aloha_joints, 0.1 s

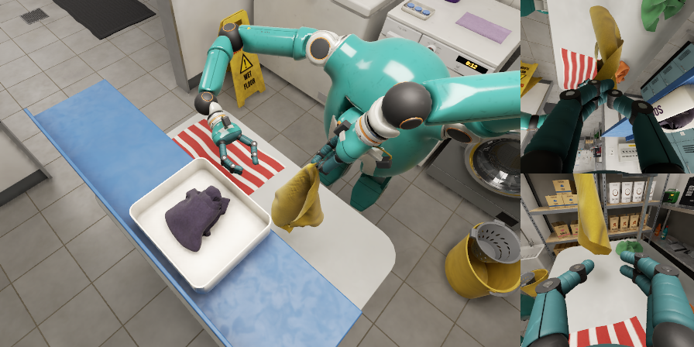R joints 48 79 -40 107 158 -41 6, 474 -154 1037, 20 96 -22, 98 -20 1, 37, tips 0 -28 145, 12 26 146, -12 26 147. L joints 166 58 -131 95 -23 60 55, 457 59 1235, 18 -39 -91, 96 28 7, 0, tips 0 -4 143, 12 2 144, -12 -3 147. Torso joints 461. Base. Camera 846 239 1809, -41 -37 -83, -70 72 2
[2.901, 1.004, -2.285, 1.658, -0.409, 1.049, 0.958, 0.00, 0.000, -0.004, 0.143, 0.012, 0.002, 0.144, -0.012, -0.003, 0.147, 0.840, 1.387, -0.692, 1.869, 2.757, -0.718, 0.111, 0.29, 0.000, -0.028, 0.145, 0.012, 0.026, 0.146, -0.012, 0.026, 0.147, 0.461, 0.000, 0.000, 0.000]

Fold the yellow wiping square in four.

[2.895, 1.006, -2.267, 1.650, -0.423, 1.063, 1.038, 0.00, 0.000, -0.028, 0.125, 0.012, 0.020, 0.133, -0.012, 0.023, 0.131, 0.842, 1.390, -0.690, 1.871, 2.759, -0.718, 0.112, 0.29, 0.000, -0.028, 0.145, 0.012, 0.026, 0.146, -0.012, 0.027, 0.146, 0.460, 0.000, 0.000, 0.000]
